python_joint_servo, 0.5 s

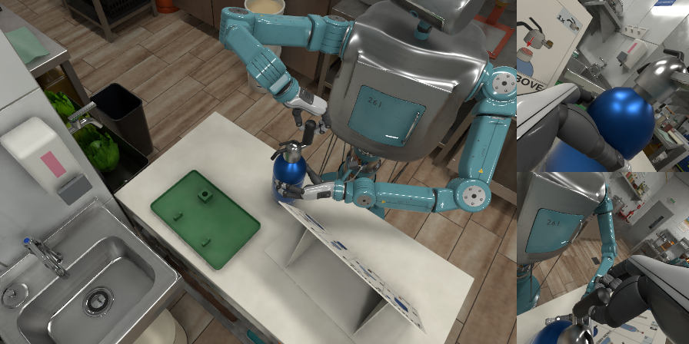R joints 114 53 -88 101 139 -80 -53, 393 -165 328, -4 8 -100, -25 96 8, 23, tips 14 28 124, 24 67 125, 6 66 124. L joints 56 15 -83 88 37 -2 102, 428 -185 137, -33 -94 -12, -94 33 1, 94, tips 15 10 124, 21 -100 125, 4 -99 127. Torso joints 352. Camera 1001 -14 1030, -50 -24 -83, -46 89 2
right.servo_j([1.994, 0.923, -1.541, 1.758, 2.425, -1.391, -0.932])
right.gripper.move(0.023)
right.move_thumb(0.014, 0.028, 0.124)
right.move_index(0.024, 0.067, 0.125)
right.move_middle(0.006, 0.066, 0.124)
left.servo_j([0.985, 0.259, -1.442, 1.542, 0.645, -0.030, 1.782])
left.gripper.move(0.094)
left.move_thumb(0.015, 0.010, 0.124)
left.move_index(0.021, -0.100, 0.125)
left.move_middle(0.004, -0.099, 0.127)
torso.move(0.352)

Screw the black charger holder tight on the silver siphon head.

right.servo_j([2.274, 1.131, -1.721, 2.237, 1.812, -1.022, 0.347])
right.gripper.move(0.007)
right.move_thumb(0.017, 0.036, 0.122)
right.move_index(0.023, 0.063, 0.124)
right.move_middle(0.006, 0.064, 0.124)
left.servo_j([0.984, 0.258, -1.442, 1.538, 0.643, -0.025, 1.780])
left.gripper.move(0.079)
left.move_thumb(0.012, -0.029, 0.127)
left.move_index(0.020, -0.079, 0.128)
left.move_middle(0.005, -0.081, 0.127)
